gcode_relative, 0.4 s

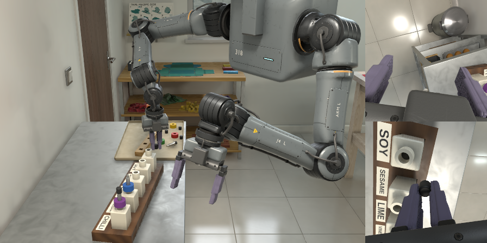R 296 -295 1017, -1 0 -100, -93 36 1, 16. L 490 220 1142, 33 1 -94, 50 -85 16, 94. Camera 967 874 1640, -52 -77 -36, -82 57 -1

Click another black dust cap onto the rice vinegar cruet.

T1 G91 G1 X70.4 Y55.4 Z16.4 A-0.1 B-0.1 C6.0 S0.0
